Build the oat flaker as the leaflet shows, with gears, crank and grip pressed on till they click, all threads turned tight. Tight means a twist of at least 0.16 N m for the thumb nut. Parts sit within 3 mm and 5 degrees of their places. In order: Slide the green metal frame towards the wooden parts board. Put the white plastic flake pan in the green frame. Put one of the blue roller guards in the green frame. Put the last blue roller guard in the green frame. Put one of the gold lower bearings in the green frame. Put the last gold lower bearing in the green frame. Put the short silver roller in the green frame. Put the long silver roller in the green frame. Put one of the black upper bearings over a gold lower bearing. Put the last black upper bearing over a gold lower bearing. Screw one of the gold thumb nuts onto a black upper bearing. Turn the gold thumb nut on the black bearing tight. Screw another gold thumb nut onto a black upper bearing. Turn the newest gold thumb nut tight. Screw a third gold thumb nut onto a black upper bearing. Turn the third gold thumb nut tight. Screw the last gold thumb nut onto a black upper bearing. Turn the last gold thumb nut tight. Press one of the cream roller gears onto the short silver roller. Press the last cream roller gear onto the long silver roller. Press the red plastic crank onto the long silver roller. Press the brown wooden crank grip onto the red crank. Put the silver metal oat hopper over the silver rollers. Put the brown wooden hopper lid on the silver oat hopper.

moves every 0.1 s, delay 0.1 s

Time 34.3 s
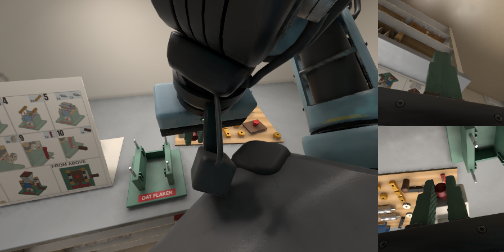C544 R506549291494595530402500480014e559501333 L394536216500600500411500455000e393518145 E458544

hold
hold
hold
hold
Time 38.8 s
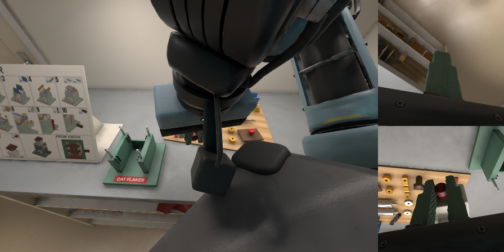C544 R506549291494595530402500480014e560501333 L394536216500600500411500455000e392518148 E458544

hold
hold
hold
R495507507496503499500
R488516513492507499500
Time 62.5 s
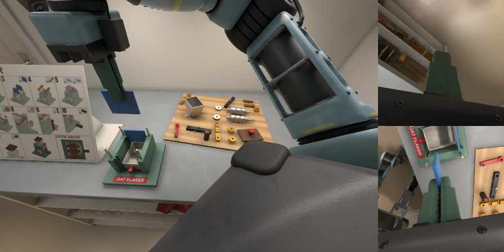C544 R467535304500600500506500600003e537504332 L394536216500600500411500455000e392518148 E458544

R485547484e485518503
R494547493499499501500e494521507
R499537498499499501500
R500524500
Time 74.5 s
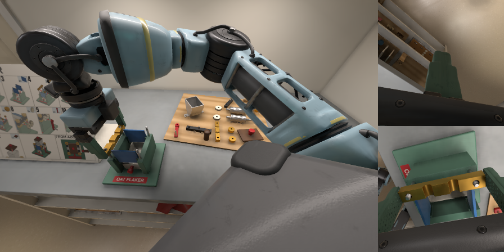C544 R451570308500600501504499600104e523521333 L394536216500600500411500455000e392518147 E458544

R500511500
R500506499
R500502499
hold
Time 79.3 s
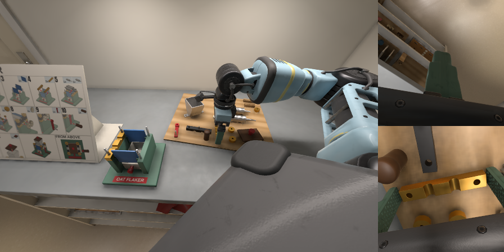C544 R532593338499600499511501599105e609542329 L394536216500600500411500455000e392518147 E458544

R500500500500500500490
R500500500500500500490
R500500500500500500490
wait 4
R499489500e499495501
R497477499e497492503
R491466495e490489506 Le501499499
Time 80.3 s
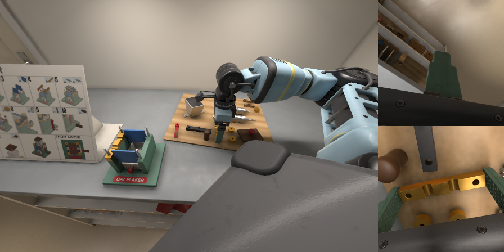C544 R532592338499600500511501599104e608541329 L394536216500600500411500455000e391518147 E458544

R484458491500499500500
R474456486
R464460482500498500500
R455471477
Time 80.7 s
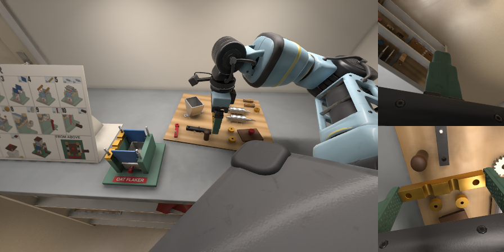C544 R525574334499600500510500599104e601535333 L394536216500600500411500455000e392518147 E458544

R449480473500498500500e447477517
R448484473500498500500e442477512
R448485473500498500500e441478507
R447485472e441479502
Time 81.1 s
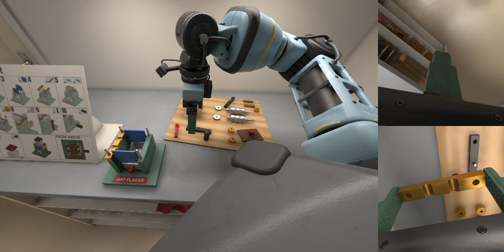C544 R504564324500600500508500600104e577525341 L394536216500600500411500455000e392518147 E458544

R448486472499499501500
R452492474499498501500
R458499478500498500500
R469504484
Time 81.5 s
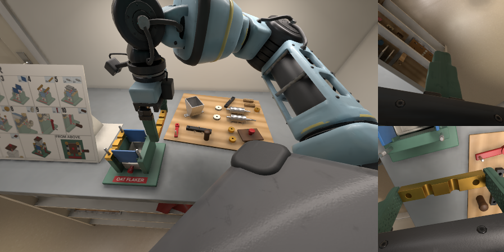C544 R482559312500600499505501600104e552518340 L394536216500600500411500455000e392518147 E458544

R480506489
R490504495
hold
hold
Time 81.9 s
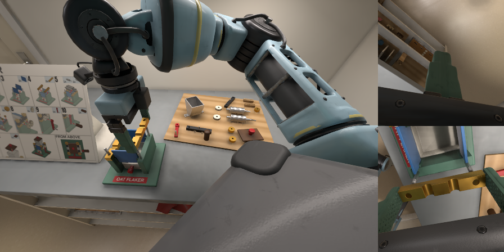C544 R472561307500600500504500600104e541517338 L394536216500600500411500455000e392518147 E458544

hold
R500505500
R500510500
R500512500
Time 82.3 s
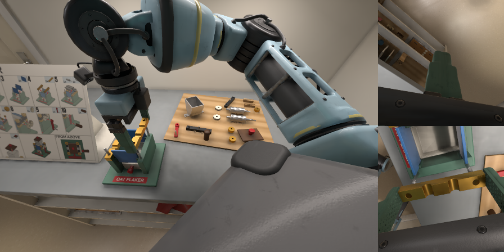C544 R471561307500600500504500600104e541518338 L394536216500600500411500455000e392518147 E458544

R500510500e501502501
R501509500e502501501
R501507500
R500505500
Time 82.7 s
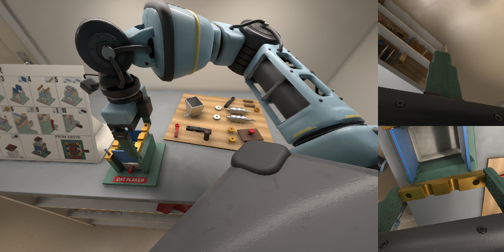C544 R472566307500600500504500600104e541520339 L394536216500600500411500455000e392518147 E458544

hold
hold
R499499500
R499497500
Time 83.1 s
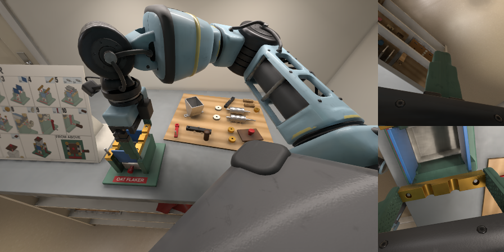C544 R472567307500600501505499600104e541520339 L394536216500600500411500455000e392518147 E458544

R500499500
R500502500
R500503500
hold
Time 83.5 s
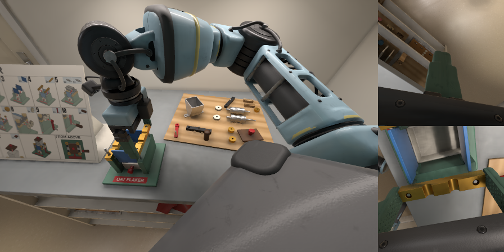C544 R471567307500600500505500600104e541520339 L394536216500600500411500455000e392518147 E458544

hold
hold
R500506500
R500513500
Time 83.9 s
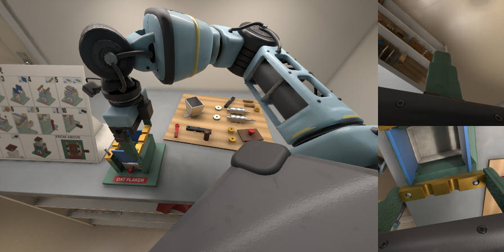C544 R471568307500600500504500600104e541520339 L394536216500600500411500455000e392518147 E458544

R500515500
R500513500
R500507500
hold
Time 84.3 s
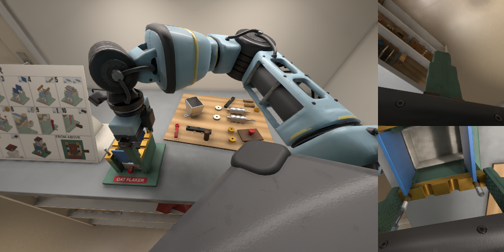C544 R471574307500600500504500600104e541523340 L394536216500600500411500455000e392518147 E458544

hold
R500500500500500500510
hold
hold
hold
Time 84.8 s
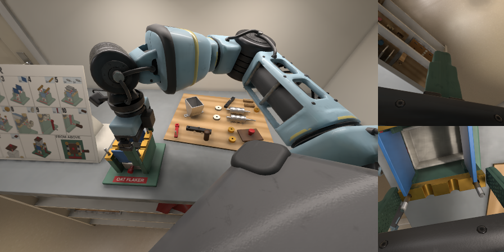C544 R471574307500600500504500600110e541524340 L394536216500600500411500455000e392518147 E458544

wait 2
R500489500
R500476500500502500500
R499463500500506500500
R500453500500510500500e501474492
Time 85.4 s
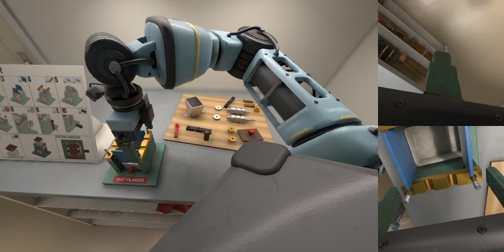C544 R471569307500600500506500600110e541521339 L394536216500600500411500455000e392518147 E458544

R502446503500514500500e503470490
R505445508500516500468e506472490
R514458523500518500500
R523477539500520499500
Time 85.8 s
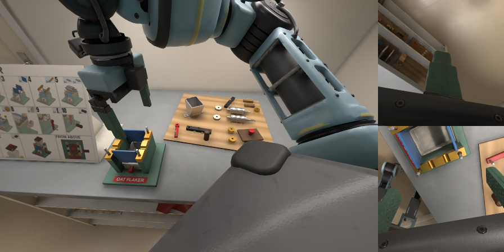C544 R472546309500600500525500597105e542510336 L394536216500600500411500455000e392518147 E458544

R528498548500521499500
R530512550500522500500
R531518548500523500500
R534520546500524500500e538514505
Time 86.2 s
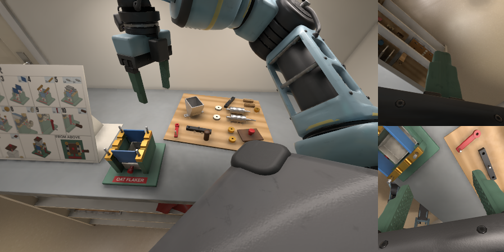C544 R483543327500600499554501584078e556512338 L394536216500600500411500455000e392518147 E458544

R538520543501524500500e540513502
R542519539501524500500e540515500
R546519534500523499500e541518498
R549519530500523499500e542518495
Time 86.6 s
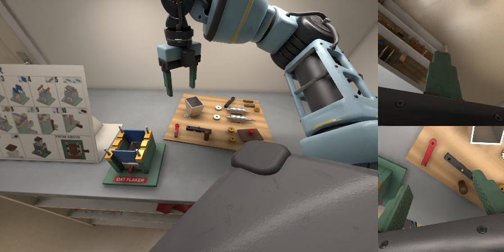C544 R500552346499600500581501559078e574518340 L394536216500600500411500455000e392518147 E458544

R551519526501523500500e545519491
R552519521501523500500e544519488
R554519519500522500500
R554519518500521499500
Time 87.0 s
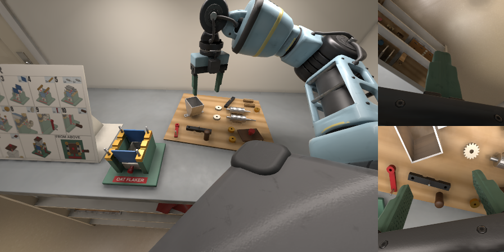C544 R522560358499600500596501526078e593527336 L394536216500600500411500455000e392518147 E458544

R555519518500520499500
R554519518500518500500
R550518516500515500500
R544517514500513499500
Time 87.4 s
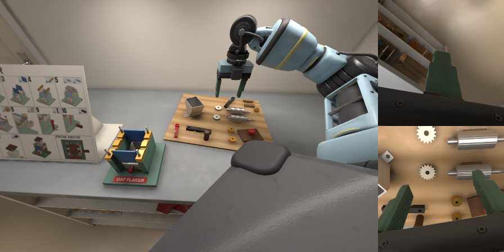C544 R546569366499600500600501496078e609536328 L394536216500600500411500455000e392518147 E458544

R528517510500509499500
R513516505500505500500
R504510502
hold
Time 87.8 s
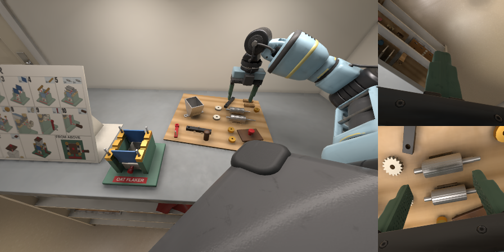C544 R559576371499600500598501482078e616541322 L394536216500600500411500455000e392518147 E458544

hold
hold
hold
R500507500
R500515500
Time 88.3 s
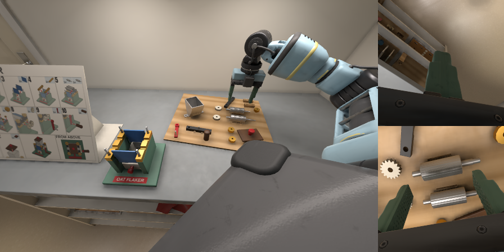C544 R559577371499600500598501482078e617541322 L394536216500600500411500455000e392518147 E458544

R501520501
R500521501
R500518500
R500512499
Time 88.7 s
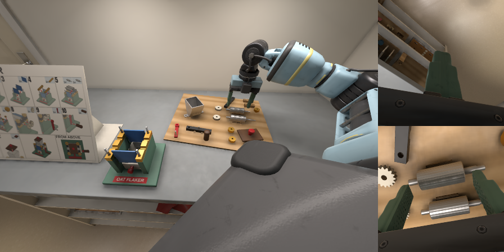C544 R559585371499600499598501482078e617542321 L394536216500600500411500455000e392518147 E458544

R500506500
hold
hold
R500500500500501500460
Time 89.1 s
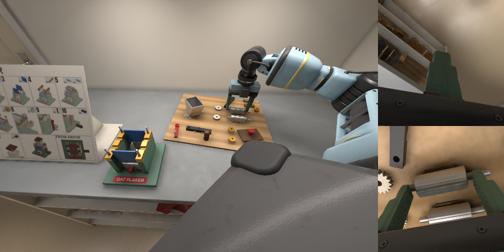C544 R559589371499600499598501482078e618542321 L394536216500600500411500455000e392518147 E458544

R500500500500501500460
R500500500500500500460
R500499500500500500460
R500499500500500500490
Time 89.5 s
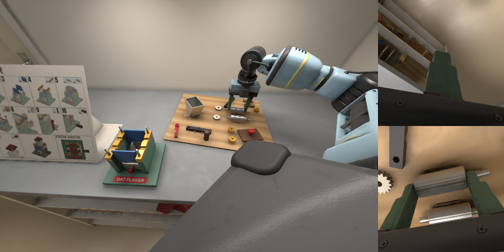C544 R559589371499600499598501481064e618542321 L394536216500600500411500455000e392518147 E458544

R500499500500500500490
R500499500500500500490
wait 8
R497488498
R493477495
R482469489
R470466482500499500500
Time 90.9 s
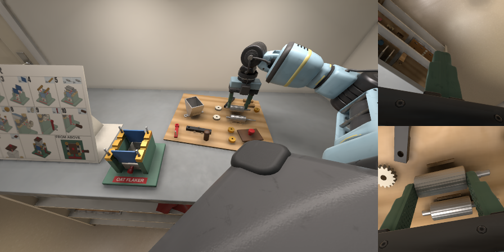C544 R558584370499600499598501481064e617542322 L394536216500600500411500455000e392518147 E458544

R458470475500498500500
R451477471500498500500e476483517 Le500500501
R449482469500498500500e472480518
R448482469500498500500e468479518
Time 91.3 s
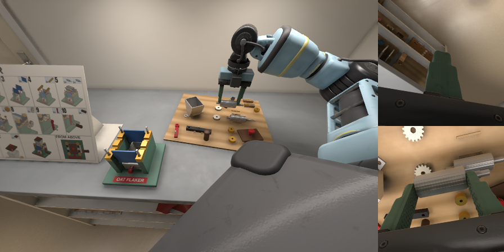C544 R541572360499600499599501483064e609536328 L394536216500600500411500455000e392518147 E458544

R448483469499497500500e464480518
R448482469500497501500e461479516
R448483469500498501500e456478514
R448483468500498500500e453476511
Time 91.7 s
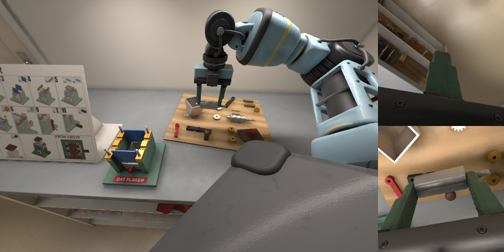C544 R519564346500600500599500487064e593527336 L394536216500600500411500455000e392518147 E458544

R448483468500497500500e450477508
R448482469500497501500e449478504
R448483468499498501500e447479500
R449484469499498500500e446480496
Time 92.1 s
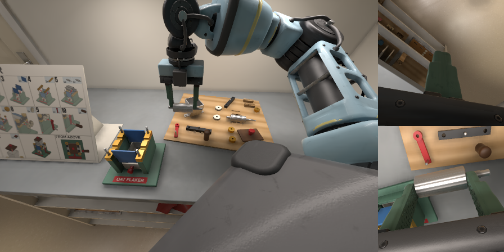C544 R496557332500600500600500491064e571517339 L394536216500600500411500455000e392518147 E458544

R448487469500498500500e445484493
R449493469500498501500e446488490
R455508472500498501500e453495490
R464520478500498500500
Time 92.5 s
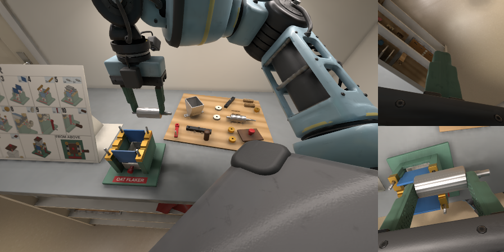C544 R473552318500600499600500493064e547510337 L394536216500600500411500455000e392518147 E458544

R475524485
R486519493
R495510498
hold
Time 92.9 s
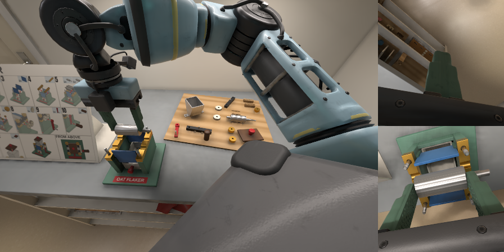C544 R462561311500600499600500495064e535512334 L394536216500600500411500455000e392518147 E458544

R501499500
hold
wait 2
R501499500
hold
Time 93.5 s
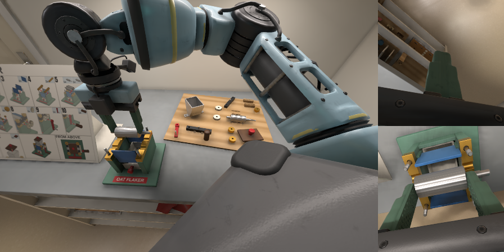C544 R461562311500600499600500495064e534513335 L394536216500600500411500455000e392518147 E458544

hold
hold
R500505501
R500511501
R500512501
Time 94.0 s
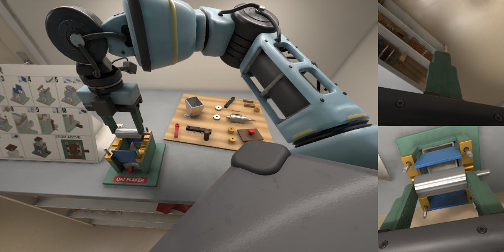C544 R461564311500600499600500495064e535513335 L394536216500600500411500455000e392518147 E458544

R500510500
R500509499
R500508499
R500504500
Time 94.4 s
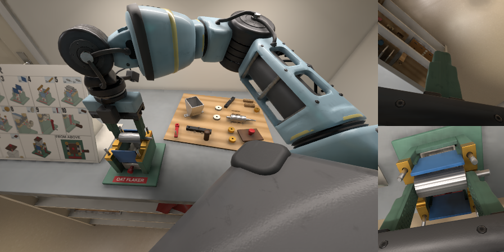C544 R461569311500600499600500495064e535516336 L394536216500600500411500455000e392518147 E458544

hold
hold
R500501500500500500510
hold
hold
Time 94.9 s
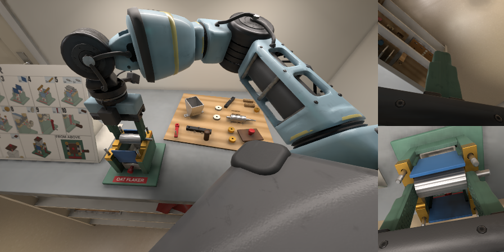C544 R461570311500600499600500495069e534516336 L394536216500600500411500455000e392518147 E458544

R500500500
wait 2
R501489501
R504478502
R515472507500501500500
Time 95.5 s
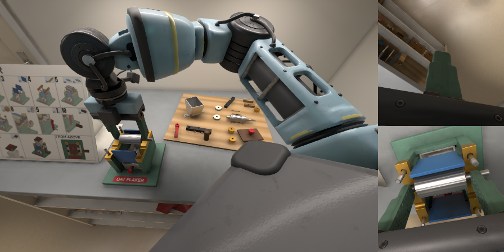C544 R462568311500600499600500495074e535516336 L394536216500600500411500455000e392518147 E458544

R528472513500501500504
R542484520500501500500e543496508
R552499525500502500500e554504510
R556508526500503500500e560512509
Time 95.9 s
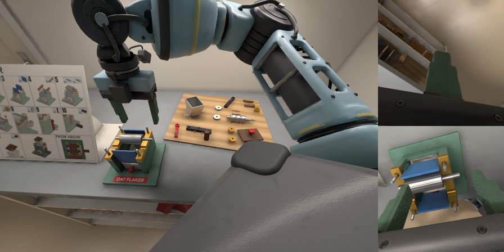C544 R473558317500600499600500494078e547512338 L394536216500600500411500455000e392518147 E458544

R556511526500503499500e559516505
R556512526500502499500e558517500
R556511526500502500500
R556511526501503500500
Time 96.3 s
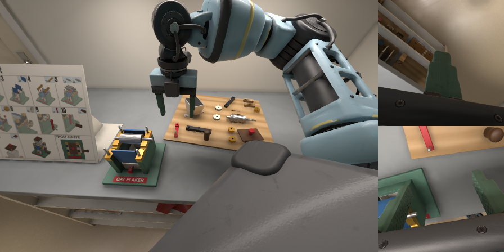C544 R498562328500600499600500490078e574518340 L394536216500600500411500455000e392518147 E458544

R556512527501503499500
R556512527500503499500
R556512526500503499500
R556511526500503499500
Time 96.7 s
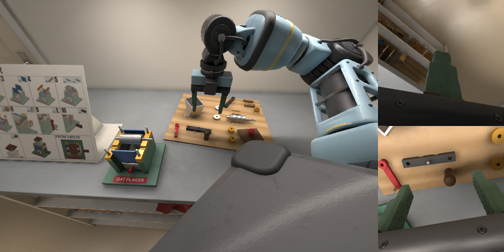C544 R522567340499600499599501486078e598529334 L394536216500600500411500455000e392518147 E458544

R555512525
R552513524500502500500
R546514521501502500500
R534513516
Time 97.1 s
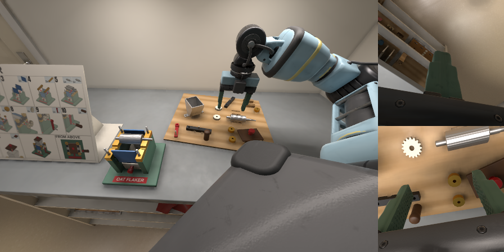C544 R546573351499600499598501482078e615539323 L394536216500600500411500455000e392518147 E458544

R522509510500501499500
R510505505
hold
hold
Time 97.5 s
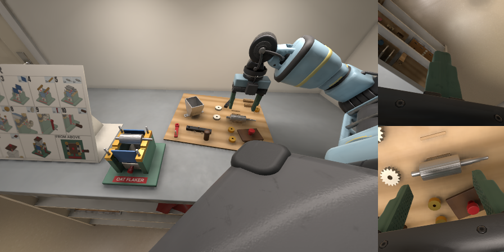C544 R557577356499600499598501481078e621543318 L394536216500600500411500455000e392518147 E458544

hold
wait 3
R499500500
hold
hold
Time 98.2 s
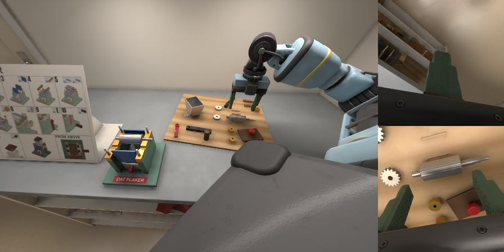C544 R557577356499600500598500481078e621543318 L394536216500600500411500455000e392518147 E458544

hold
R500507500
R500515501
R501520501
R501521500
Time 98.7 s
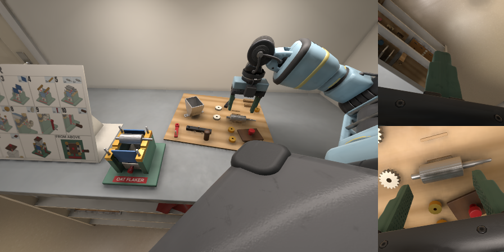C544 R557580356500600500598500481078e621543318 L394536216500600500411500455000e392518147 E458544

R500517500
R500512500
R500506500
hold
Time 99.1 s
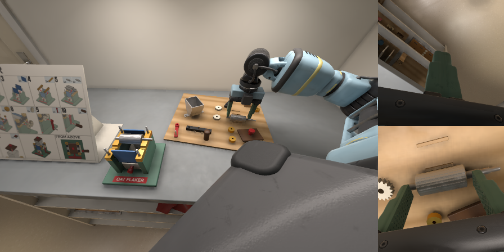C544 R557588356499600499598500481078e622544317 L394536216500600500411500455000e392518147 E458544

hold
R500500500500500500460
R500500500500499500460
R500500500500500500460
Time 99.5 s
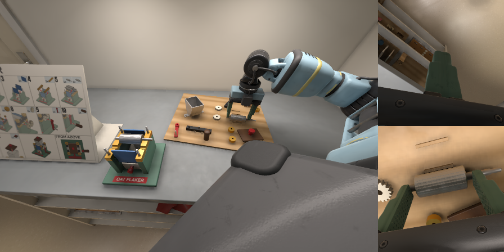C544 R557588356499600499598500481072e622544316 L394536216500600500411500455000e392518147 E458544

R500500500500500500490
R500500500500500500490
R500500500500500500490
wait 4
R496491499
R491482496
